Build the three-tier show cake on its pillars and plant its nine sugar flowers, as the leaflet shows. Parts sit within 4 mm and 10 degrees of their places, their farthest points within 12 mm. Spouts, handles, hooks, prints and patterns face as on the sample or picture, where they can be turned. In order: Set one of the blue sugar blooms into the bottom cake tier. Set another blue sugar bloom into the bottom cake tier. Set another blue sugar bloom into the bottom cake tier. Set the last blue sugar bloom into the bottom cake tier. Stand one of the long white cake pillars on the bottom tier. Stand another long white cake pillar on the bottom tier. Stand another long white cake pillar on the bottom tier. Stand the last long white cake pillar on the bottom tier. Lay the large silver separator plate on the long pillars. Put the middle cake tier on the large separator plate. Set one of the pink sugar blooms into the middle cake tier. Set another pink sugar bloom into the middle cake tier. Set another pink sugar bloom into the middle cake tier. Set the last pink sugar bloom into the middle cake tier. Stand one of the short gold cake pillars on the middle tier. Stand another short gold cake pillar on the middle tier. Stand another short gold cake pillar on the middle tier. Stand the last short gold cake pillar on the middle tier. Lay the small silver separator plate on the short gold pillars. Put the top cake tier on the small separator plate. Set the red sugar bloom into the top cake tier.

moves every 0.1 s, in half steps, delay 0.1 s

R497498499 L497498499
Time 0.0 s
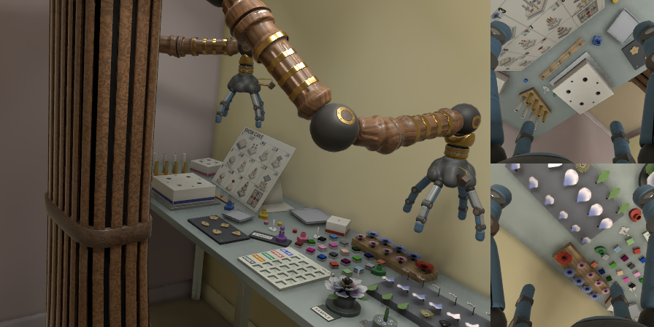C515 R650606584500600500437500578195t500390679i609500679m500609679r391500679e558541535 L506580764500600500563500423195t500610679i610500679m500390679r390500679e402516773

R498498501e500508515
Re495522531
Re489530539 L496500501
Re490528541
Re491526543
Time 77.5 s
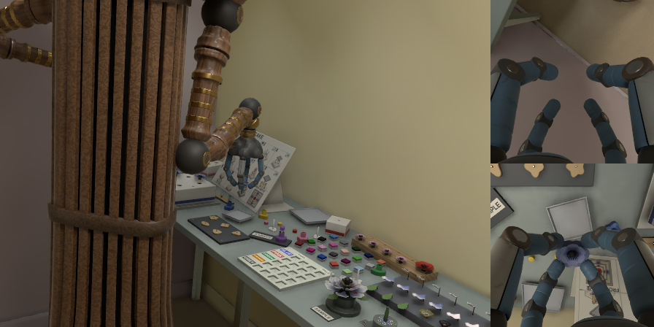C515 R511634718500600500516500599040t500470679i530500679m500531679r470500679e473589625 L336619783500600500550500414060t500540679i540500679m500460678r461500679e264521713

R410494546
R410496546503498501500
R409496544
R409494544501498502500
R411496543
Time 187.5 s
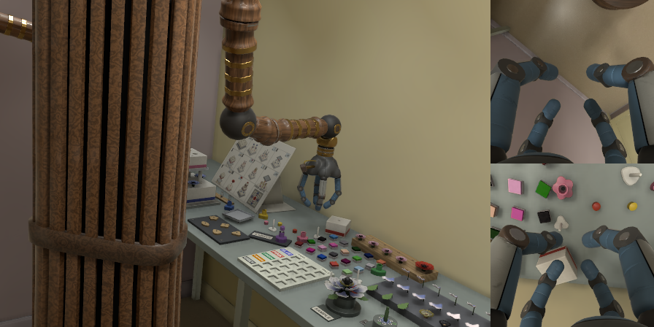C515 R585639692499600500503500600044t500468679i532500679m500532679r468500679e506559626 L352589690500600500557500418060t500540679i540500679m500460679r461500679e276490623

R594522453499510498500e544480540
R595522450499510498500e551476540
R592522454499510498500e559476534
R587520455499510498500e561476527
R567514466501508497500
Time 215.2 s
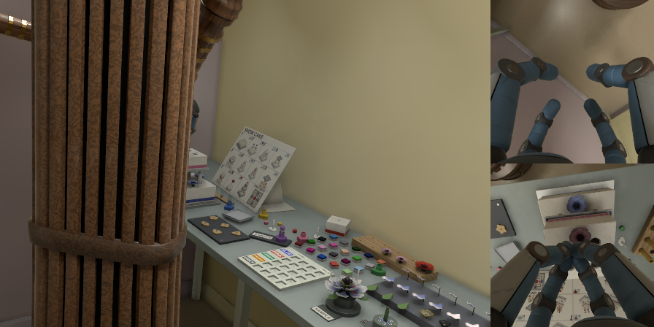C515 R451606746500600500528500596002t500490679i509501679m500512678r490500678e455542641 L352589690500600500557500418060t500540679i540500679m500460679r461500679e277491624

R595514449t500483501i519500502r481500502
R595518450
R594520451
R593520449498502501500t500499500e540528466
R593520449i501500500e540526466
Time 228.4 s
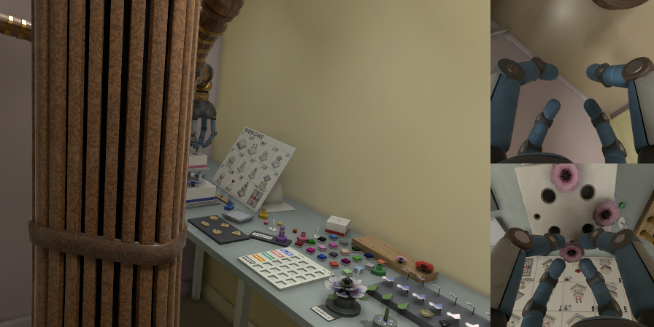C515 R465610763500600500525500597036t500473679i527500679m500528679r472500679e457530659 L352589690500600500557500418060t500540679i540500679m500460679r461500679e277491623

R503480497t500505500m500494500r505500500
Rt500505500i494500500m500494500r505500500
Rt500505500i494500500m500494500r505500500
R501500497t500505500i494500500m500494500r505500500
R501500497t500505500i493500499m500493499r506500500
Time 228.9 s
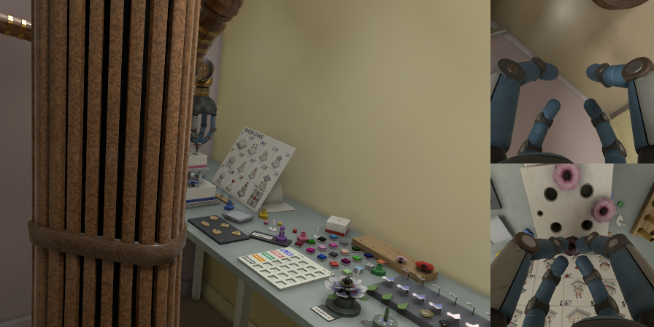C515 R465606763500600500525500597020t500480679i519500680m500520680r479500679e456529659 L352589690500600500557500418060t500540679i540500679m500460679r461500679e277491623

Rt500505500i493500499m500493499r506500500
R501500496t500505500i494500500m500494500r506500500
Rt500506500i494500500m500494500r506500500
R503504497t500506499i494500499m500494499r506500499
R503508497t500507499i494500499m500494499r507500499
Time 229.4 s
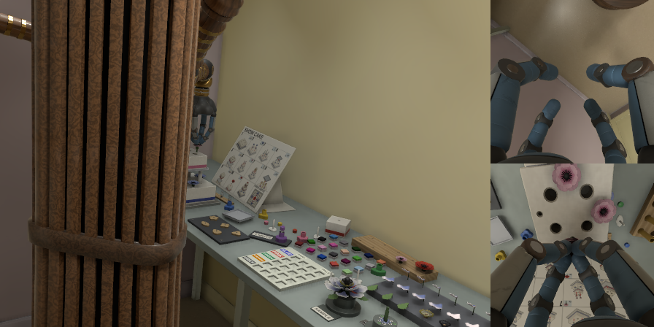C515 R465607763500600500525500597005t500487680i512500680m500512680r486500680e456530659 L352589690500600500557500418060t500540679i540500679m500460679r461500679e277491623

R501514497t500504498i494500497m500495497r505500498
R501518497t500506497i491500496m500491496r508500496
R503520497t500507496i490500495m500490495r509500495
R503520497
R503518497t500506497r508500496
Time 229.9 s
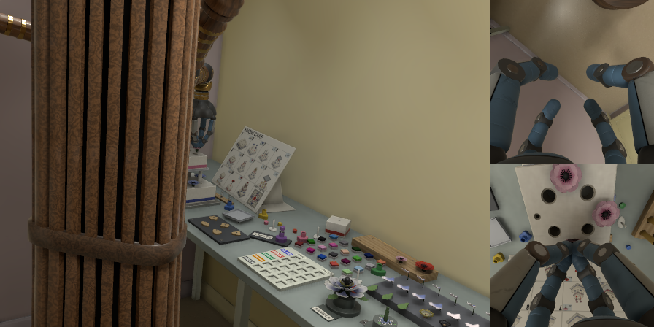C515 R465611763500600500525500597002t500489680i511500681m500511681r488500680e458530659 L352589690500600500557500418060t500540679i540500679m500460679r461500679e277491623

R503522495i492501496
R503526495t500515491i479501487m500479487r521500487
Rt500524484i466501475m500466475r534500476
Rt500529480i459501468m501460468r540501469
Rr539501470
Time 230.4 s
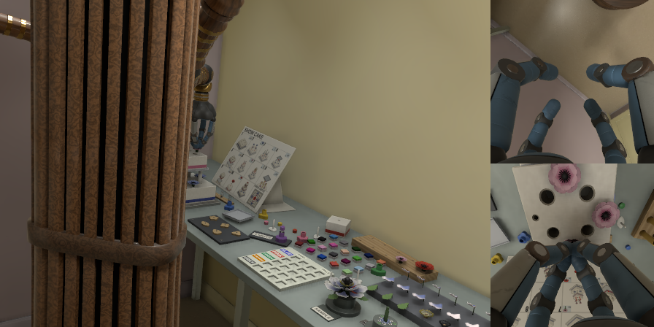C515 R465611763500600501525499597000t500490680i509500680m499509680r489499680e458529660 L352589689500600500557500418060t500540679i540500679m500460679r461500679e277491624

Ri461500469m501461469
R504508494
R504482494
R517464486t500524483i465500473m501466473r533501474
R538462469t500504495i488500489m501488489r512501489
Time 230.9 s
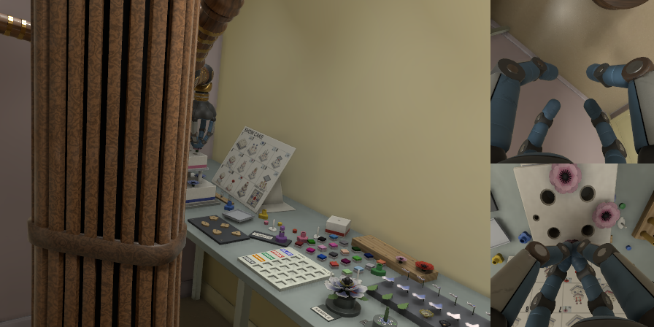C515 R465610763500600500525500597000t500490679i509500680m499509680r490499679e458530659 L352589690500600500557500418060t500540679i540500679m500460679r461500679e277491624

R562480451500498500500t500484500i513500497m501513497r484501500
R579496439t500481501i520500500m501523501r477501502e515536462
R588508434500498500500t500484501i521500501m500521501r480501501e521540460
R589516436t500489500m500515502e529540459
R589520438497498499500i507500501e534538462
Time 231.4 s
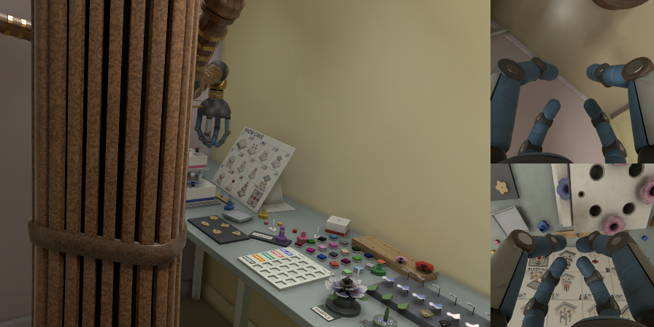C515 R482606751500600501523499597033t500473679i525500678m500526678r472500679e460540648 L352589689500600500557500418060t500540679i540500679m500460679r461500679e276490623

R589522438497496499500r498500500e535536464
R587522436
R587520436500498500500
R586520435500496500500
R586520435
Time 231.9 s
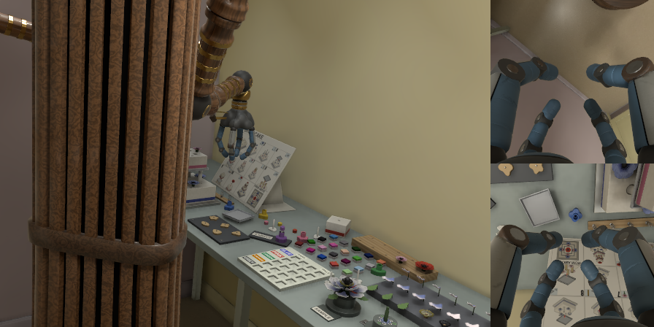C515 R506612734500600501521499598044t500468679i531500679m500532678r468500678e471551635 L352589690500600500557500418060t500540679i540500679m500460679r461500679e277491623

R587522436498498501500e536522468
R587522438498498501500e534518470
R587522438500496500500e538518467
R587522438
R587522436500498500500
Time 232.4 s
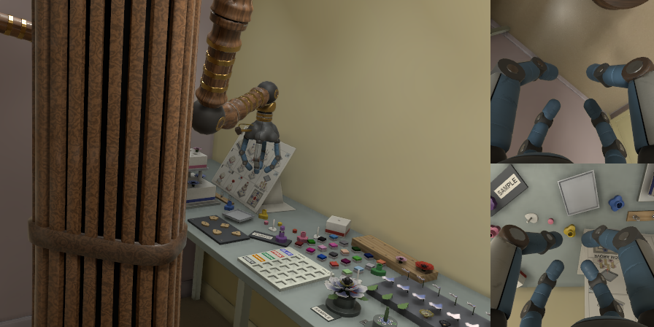C515 R530618717500600500518500598044t500468679i531500679m500532678r468500678e483558624 L352589690500600500557500418060t500540679i540500679m500460679r461500679e277490623

R587520436500498500500
R587520436500496500500
R587522436
R587522436499498498500e524506484
R585522437499496498500
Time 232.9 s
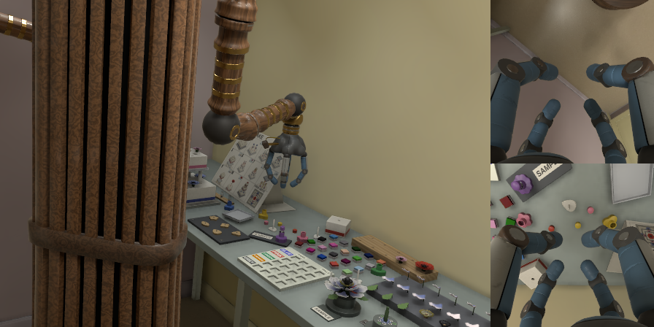C515 R554624700500600500515500599044t500468679i531500679m500532678r468500678e494562615 L352589690500600500557500418060t500540679i540500679m500460679r461500679e277490623

R585522437500496500500
R587520436500498500500
R587520438500498500500
R585520439499496498500
R585522439e518494524
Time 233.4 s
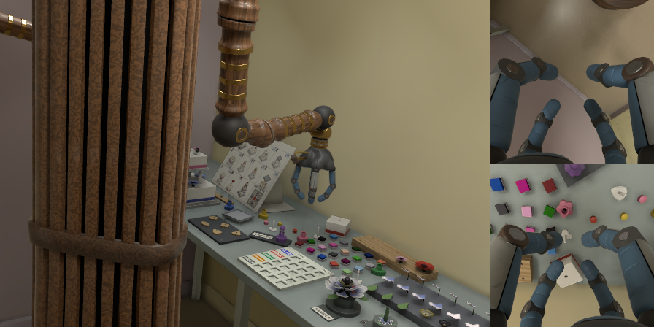C515 R577630683499600500512500599044t500468679i531500679m500532678r468500678e500563614 L352589690500600500557500418060t500540679i540500679m500460679r461500679e277490623

R587522436501498497500e521492531
R587520436502496499500
R587520436499496498500
R587520438
R587522438499498498500
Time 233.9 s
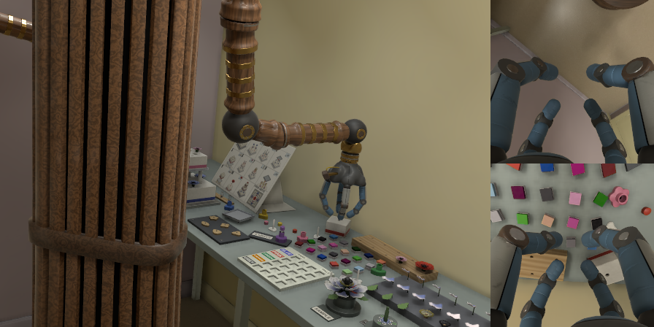C515 R601636666499600501508500600044t500468679i531500679m500532678r468500678e508560622 L352589690500600500557500418060t500540679i540500679m500460679r461500679e276490623

R587522438
R587520438499498496500e561478533
R587520438499498496500
R585520439499498498500
R585520439499498498500
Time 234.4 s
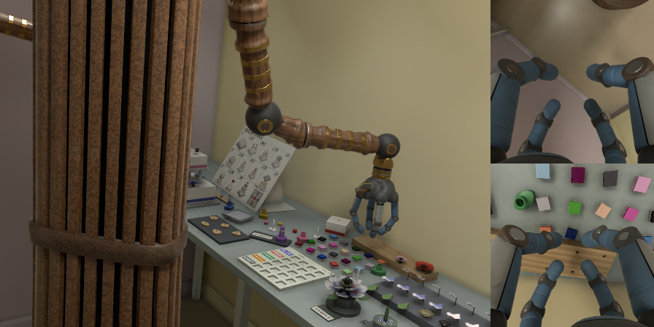C515 R625643649499600500506500600044t500468679i531500679m500532678r468500678e525555631 L352589690500600500557500418060t500540679i540500679m500460679r461500679e276490623

R584518441499498496500
R572514450
R550510465
R527504481
R510500493
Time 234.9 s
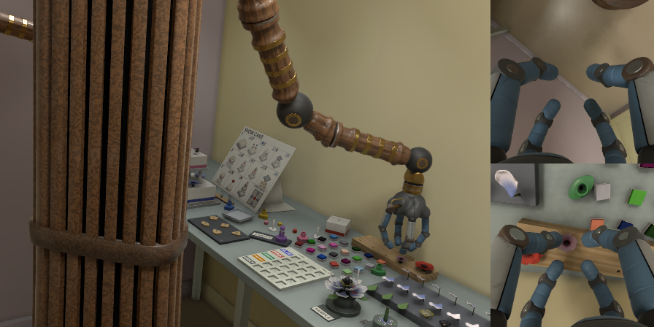C515 R645648635499600500504500600044t500468679i531500679m500532678r468500678e546547631 L352589690500600500557500418060t500540679i540500679m500460679r461500679e276490623

hold
hold
hold
hold
R499500498
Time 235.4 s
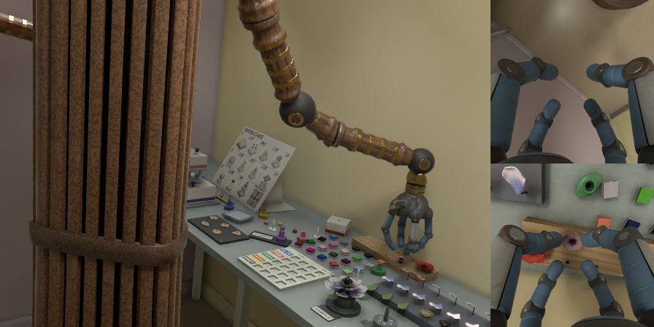C515 R646648634500600500505500600044t500468679i531500679m500532678r468500678e547547630 L352589690500600500557500418060t500540679i540500679m500460679r461500679e276490623

R497500499
hold
hold
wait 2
R499502498
R500516500
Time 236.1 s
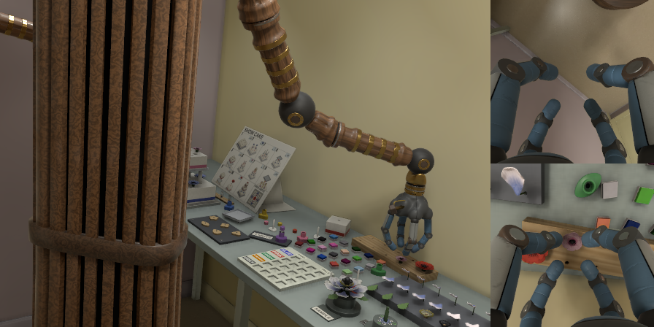C515 R646648634500600500505500600044t500468679i531500679m500532678r468500678e547547630 L352589690500600500557500418060t500540679i540500679m500460679r461500679e276490623

R500530500
R501536497e518490498
R502534499502498499500t500503500i497500500m500498500r502500500
R500522500t500505500i495500500m500496500r504500500
R497510499500500500500i495500500
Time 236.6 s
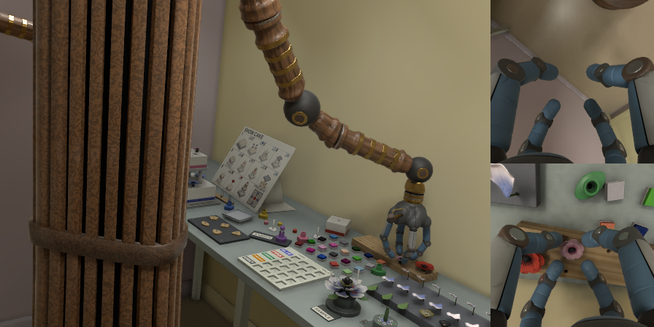C515 R646656635500600500504500600043t500468679i531500679m500532678r468500679e551545629 L352589690500600500557500418060t500540679i540500679m500460679r461500679e277490623

R499500498t500505500i494500500m500496500r504500500
Rt500505500i494500500m500496500r504500500
Rt500505500i494500499m500496500r504500500
Rt500501500i499500499m500495500r505500500
R499496498t500502499i496500498m500498499r503500499
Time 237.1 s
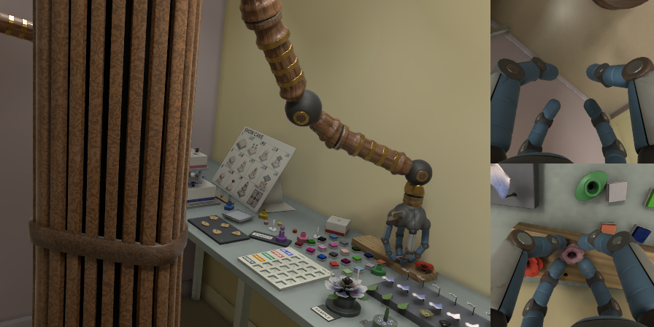C515 R646657635500600500504500600031t500475679i524500680m500527679r473500679e551545629 L352589690500600500557500418060t500540679i540500679m500460679r461500679e277490623

R499482498t500504498i492500497m500494497r506500497
R499466498t500504498i493500497m500496497r504500497
R497454499i494500498
R496448499
R476450512500502500500i494500497r505500498
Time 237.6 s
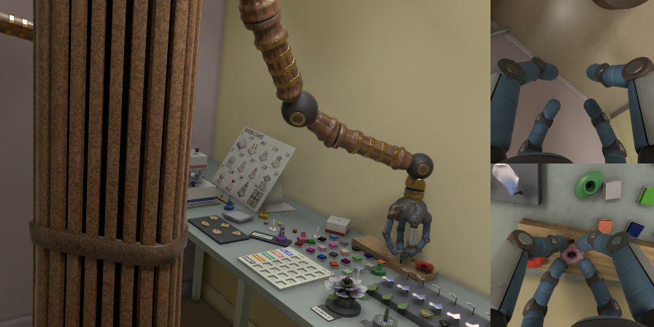C515 R646650634500600500504500600030t500476679i524500679m500526678r474500679e548546630 L352589690500600500557500418060t500540679i540500679m500460679r461500679e277490623

R454456527t500504498i493500497m500495498e440520517
R433464538500504500500e425530501
R417468548501504502500r506499498e419538476
R410474552501504502500
R408478553501506502500
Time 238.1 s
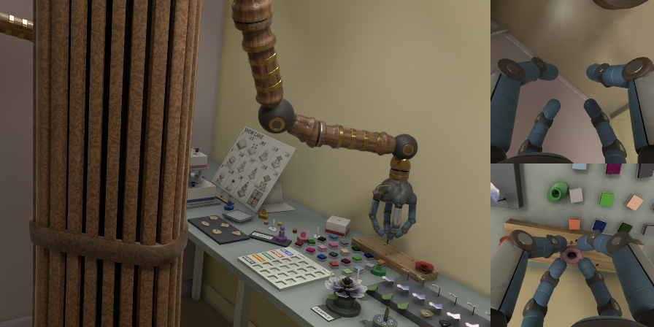C515 R632639643501600500506500600030t500476679i523500679m500526678r474500679e530554629 L352589690500600500557500418060t500540679i540500679m500460679r461500679e277490623

R406480553501506502500
R406482555501506504500
R406484555501506504500
R406484555501506504500
R406484553501506504500
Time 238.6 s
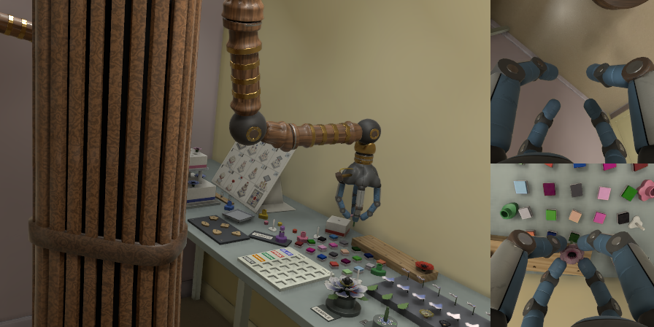C515 R607632659502600500512500599030t500476679i523500679m500526678r474500679e511562616 L352589690500600500557500418060t500540679i540500679m500460679r461500679e277490623

R408482553501506504500
R408482553501506504500
R408484555501506504500
R408484555501506502500
R406484553501506502500
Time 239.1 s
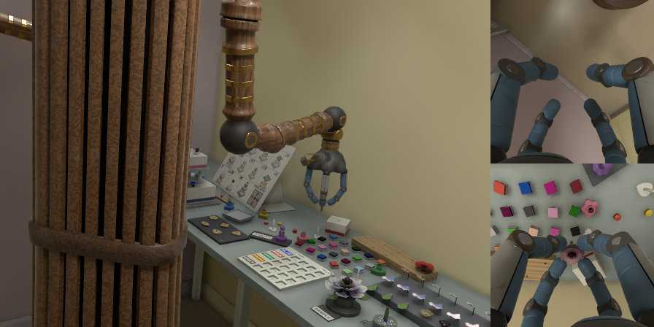C515 R581627674501600500518500598030t500476679i523500679m500526678r474500679e506565601 L352589690500600500557500418060t500540679i540500679m500460679r461500679e277490623

R406482553501508504500
R406482555501508504500
R408482555501506502500
R408482555501506502500
R408482555501506502500
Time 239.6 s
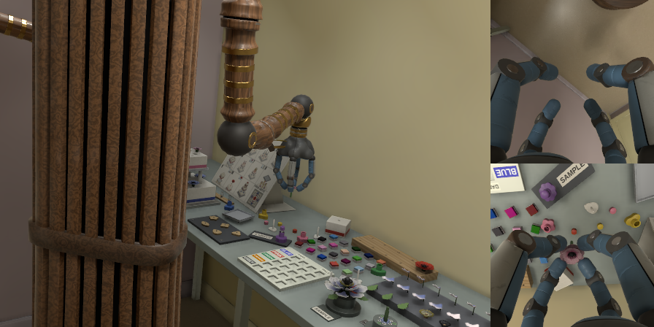C515 R555622689501600500524500597030t500476679i523500679m500526678r474500679e505565599 L352589690500600500557500418060t500540679i540500679m500460679r461500679e277490623

R408482555501506502500
R410482552501508502500e468496538
R410480554501508502500
R406480553501506502500
R410480552501506502500
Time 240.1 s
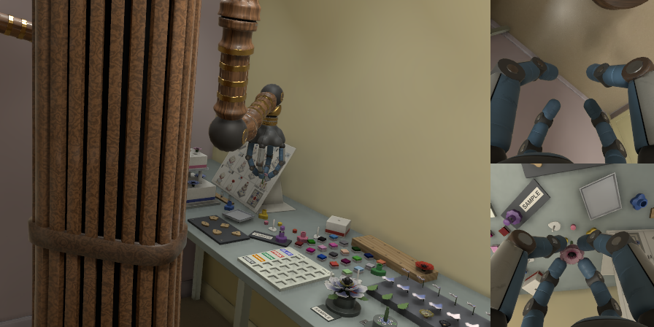C515 R529617705500600500531500595030t500476679i523500679m500526678r474500679e498564607 L352589690500600500557500418060t500540679i540500679m500460679r461500679e277491623

R410480552501506502500e450486548
R410480554501506502500e445482551
R408480555500504500500e447480551
R410480554502504499500e449478550
R410480552502506499500
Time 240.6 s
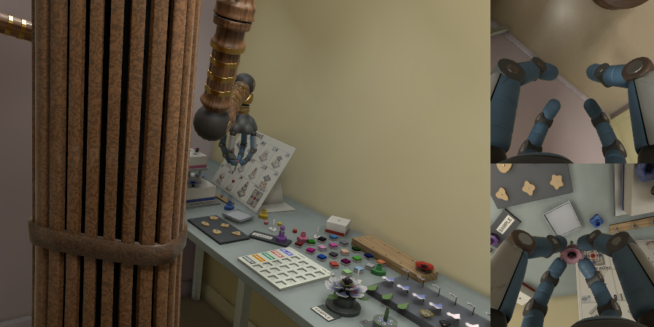C515 R503612721500600500536500593030t500476679i523500679m500526678r474500679e485560620 L352589690500600500557500418060t500540679i540500679m500460679r461500679e277491623

R410480552500506500500
R410478552500506500500
R410478552
R412480552503504501500
R417480550503504501500
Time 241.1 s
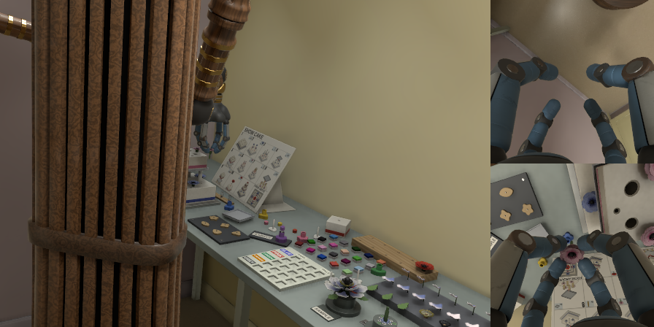C515 R477607736501600499541500591030t500476679i523500679m500526678r474500679e471552634 L352589690500600500557500418060t500540679i540500679m500460679r461500679e277491623

R436484537e460464538
R459488524503502501500
R482494510
R497496499
hold
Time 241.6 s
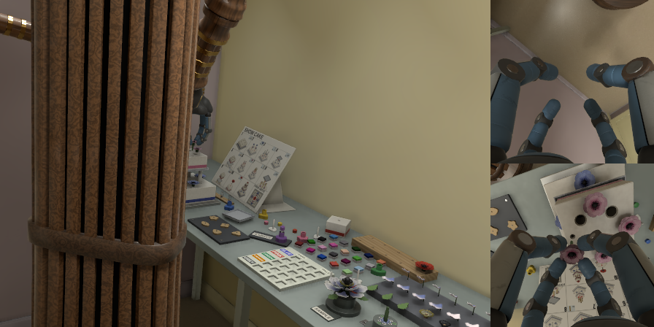C515 R462604746500600500544500590030t500476679i523500679m500526678r474500679e463545642 L352589690500600500557500418060t500540679i540500679m500460679r461500679e277491623

hold
R501498497500500500500
hold
R499504498m499496498r506500497
R502516499
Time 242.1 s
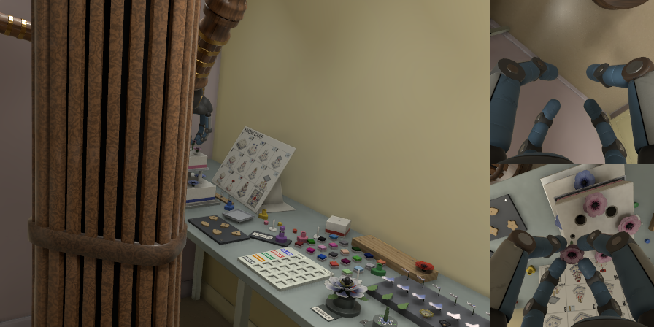C515 R462604746500600500544500590030t500476679i523500679m500526678r474500679e463545642 L352589690500600500557500418060t500540679i540500679m500460679r461500679e277491623

R502522499
R501522497t500503498i495499497r505500497
R503520497t500503499i495499498m500497499r505500498
R503518497
R501512497
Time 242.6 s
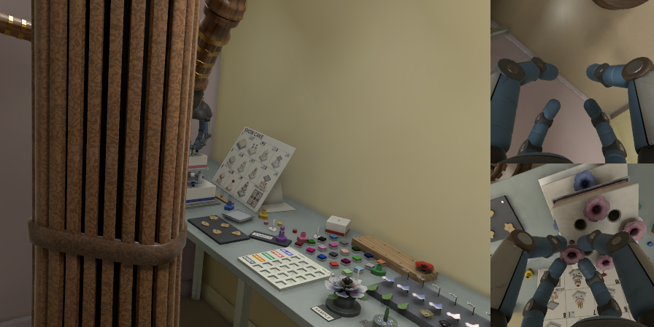C515 R461609746500600500543500590030t500476679i524500679m500526678r474500678e464545641 L352589690500600500557500418060t500540679i540500679m500460679r461500679e277491623

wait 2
Rt500502499i496500498r504499498
Rt500501499i498500499m500499499r502500499
Rt500499500i501500500m500501500r499500500
Rt500499500i501500500
Rt500498500i502500500m500502500r498500500
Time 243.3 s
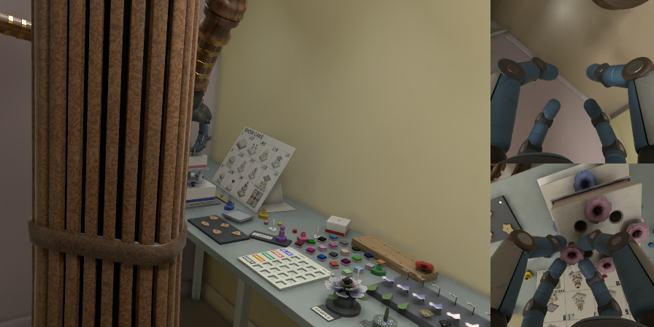C515 R461611746500600500544499590031t500475679i524500680m500527678r474500678e464546641 L352589690500600500557500418060t500540679i540500679m500460679r461500679e277491623

Rt500497500i503500500m500503500r497500500
Rt500497500i503500500m500503500r497500500
Rt500497500i504500500
Rm500500501r500500501
R503490497m500499500r501500500
